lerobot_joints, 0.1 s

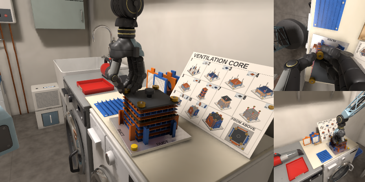R joints -1 15 -12 127 5 38 -2, 545 -83 177, 0 0 -100, 98 -21 0, 21, tips 0 -21 175, 30 13 177, 0 23 179, -30 12 176. Torso joints 529. Base. Camera 92 -519 402, 71 60 -36, 65 -76 3
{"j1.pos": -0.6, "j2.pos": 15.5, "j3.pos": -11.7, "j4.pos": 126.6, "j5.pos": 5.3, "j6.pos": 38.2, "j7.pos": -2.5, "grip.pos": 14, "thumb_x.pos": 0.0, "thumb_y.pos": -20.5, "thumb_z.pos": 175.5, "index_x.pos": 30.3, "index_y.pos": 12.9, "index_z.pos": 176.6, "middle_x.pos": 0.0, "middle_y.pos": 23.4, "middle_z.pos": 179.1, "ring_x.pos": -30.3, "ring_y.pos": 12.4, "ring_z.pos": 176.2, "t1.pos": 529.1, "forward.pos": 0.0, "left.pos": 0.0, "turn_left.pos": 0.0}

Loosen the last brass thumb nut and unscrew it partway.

{"j1.pos": 3.6, "j2.pos": 15.4, "j3.pos": -7.3, "j4.pos": 126.5, "j5.pos": 3.5, "j6.pos": 38.2, "j7.pos": -22.7, "grip.pos": 4, "thumb_x.pos": 0.0, "thumb_y.pos": -13.5, "thumb_z.pos": 173.5, "index_x.pos": 30.3, "index_y.pos": 12.8, "index_z.pos": 176.6, "middle_x.pos": 0.0, "middle_y.pos": 12.0, "middle_z.pos": 175.5, "ring_x.pos": -30.3, "ring_y.pos": 13.1, "ring_z.pos": 176.2, "t1.pos": 529.1, "forward.pos": 0.2, "left.pos": 0.0, "turn_left.pos": 0.0}
